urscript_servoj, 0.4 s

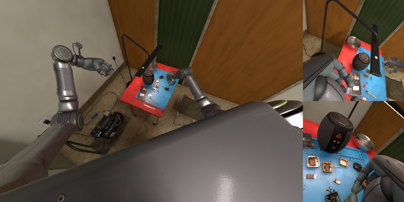R joints 17 26 87 30 -67 -6, 663 -398 77, -1 1 -100, 99 16 -1, 0, tips 21 43 128, 22 65 130, 8 54 74, -12 51 67, -26 50 60. L joints 45 10 84 58 -103 35, 662 50 341, -54 -60 -59, -84 38 38, 10, tips 21 -36 128, 21 -76 130, 7 -52 88, -12 -48 79, -25 -47 71. Torso joints 531. Camera 120 -24 804, 49 -17 -85, -33 -94 0
servoj([0.2890, 0.4457, 1.5251, 0.5216, -1.1645, -0.0973]) # right
rq_move(255) # right
set_thumb([0.021, 0.043, 0.128]) # right
set_index([0.022, 0.065, 0.130]) # right
set_middle([0.008, 0.054, 0.074]) # right
set_ring([-0.012, 0.051, 0.067]) # right
set_little([-0.026, 0.050, 0.060]) # right
servoj([0.7781, 0.1776, 1.4742, 1.0151, -1.7923, 0.6175]) # left
rq_move(232) # left
set_thumb([0.021, -0.036, 0.128]) # left
set_index([0.021, -0.076, 0.130]) # left
set_middle([0.007, -0.052, 0.088]) # left
set_ring([-0.012, -0.048, 0.079]) # left
set_little([-0.025, -0.047, 0.071]) # left
set_torso([0.531])

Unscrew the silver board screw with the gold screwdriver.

servoj([0.2763, 0.4073, 1.5672, 0.3548, -1.1861, 0.0996]) # right
set_thumb([0.023, 0.053, 0.123]) # right
set_index([0.024, 0.056, 0.126]) # right
set_middle([0.008, 0.053, 0.075]) # right
set_index([0.021, -0.076, 0.129]) # left
set_ring([-0.012, -0.048, 0.078]) # left
